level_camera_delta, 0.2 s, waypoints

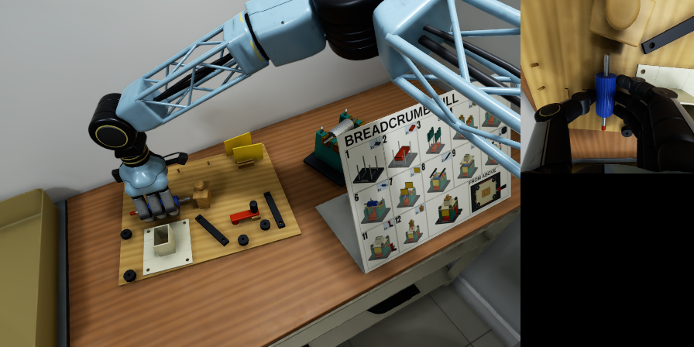R -305 612 465, -1 100 4, 26 4 -96, 29, tips 0 -30 175, 30 22 178, 0 22 177, -30 22 177. Base. Camera 653, -6 74 67, 100 8 0

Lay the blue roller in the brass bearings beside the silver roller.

R500495500500500500485t500521492i500489496m500488496r500489496
